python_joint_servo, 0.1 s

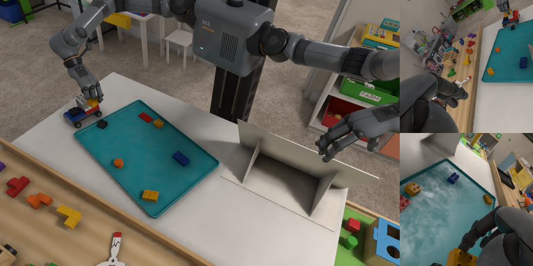R joints 48 79 -45 99 120 -67 -59, 550 -274 895, 1 3 -100, 15 99 3, 13, tips 16 26 123, 25 66 125, 6 45 63, -14 43 56. L joints 41 99 -7 68 123 -104 -51, 461 560 1162, 0 0 -100, -62 78 0, 96, tips 17 13 122, 29 -106 123, 6 -107 125, -18 -107 121. Torso joints 580. Base. Camera 1008 502 1607, -59 -36 -72, -59 80 8
right.servo_j([0.835, 1.387, -0.791, 1.731, 2.100, -1.177, -1.026])
right.gripper.move(0.013)
right.move_thumb(0.016, 0.026, 0.123)
right.move_index(0.025, 0.066, 0.125)
right.move_middle(0.006, 0.045, 0.063)
right.move_ring(-0.014, 0.043, 0.056)
left.servo_j([0.711, 1.724, -0.129, 1.179, 2.141, -1.811, -0.894])
left.gripper.move(0.096)
left.move_thumb(0.017, 0.013, 0.122)
left.move_index(0.029, -0.106, 0.123)
left.move_middle(0.006, -0.107, 0.125)
left.move_ring(-0.018, -0.107, 0.121)
torso.move(0.580)
base.move(0.000, 0.000, 0.000)

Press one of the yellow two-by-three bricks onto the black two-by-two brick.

right.servo_j([0.873, 1.384, -0.818, 1.586, 2.113, -1.183, -1.032])
right.gripper.move(0.000)
right.move_thumb(0.022, 0.051, 0.115)
right.move_index(0.023, 0.042, 0.115)
right.move_ring(-0.013, 0.043, 0.056)
left.servo_j([0.724, 1.719, -0.132, 1.176, 2.133, -1.819, -0.891])
torso.move(0.578)
